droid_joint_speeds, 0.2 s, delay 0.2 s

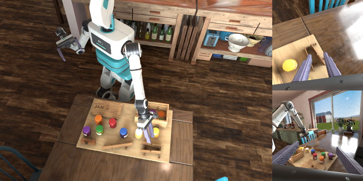R joints 10 24 18 144 -80 77 -6, 337 -89 376, 31 95 -7, 92 -31 -25, 128. L joints 143 25 138 100 -25 12 83, 373 673 165, 14 47 -87, 95 18 25, 41. Torso joints 341. Base. Camera 849 941 1325, -47 -40 -79, -67 75 2

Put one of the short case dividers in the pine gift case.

[0.01, 0.01, 0.00, 0.00, 0.00, 0.00, 0.01, 0.00, -0.35, 0.36, 0.28, -0.93, 0.44, 0.98, -0.10, 0.81, -0.003, 0.000, 0.000, 0.00]
